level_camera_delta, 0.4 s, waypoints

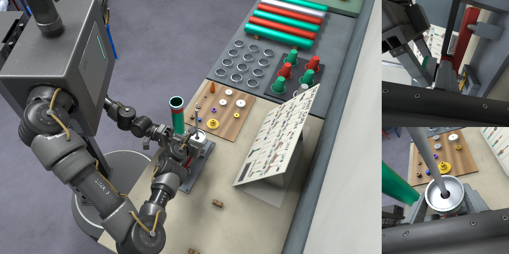R -2 997 654, 39 57 72, 88 -1 -47, 66. L -47 1030 640, 89 0 -46, 0 100 0, 0. Base. Camera 1109, -2 82 58, 100 2 0

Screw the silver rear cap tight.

R497499500501549500515 L500500500500500500500 B500500500
